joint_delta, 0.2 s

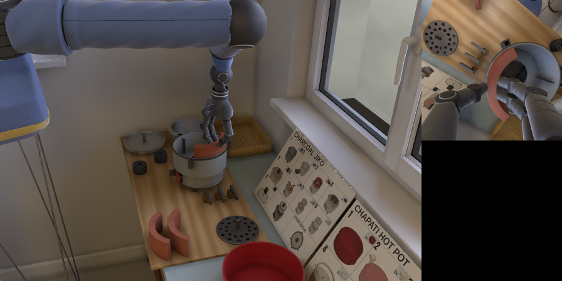R joints 93 32 -117 100 -63 0 54, 739 -160 985, -3 3 -100, -23 97 3, 16, tips 0 -19 176, 15 19 178, -15 20 177. Torso joints 923. Camera -96 -1410 1847, 47 73 -50, 84 -54 1

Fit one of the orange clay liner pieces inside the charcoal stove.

R487495493489514492494485t500523489i500478490m500480492 T502
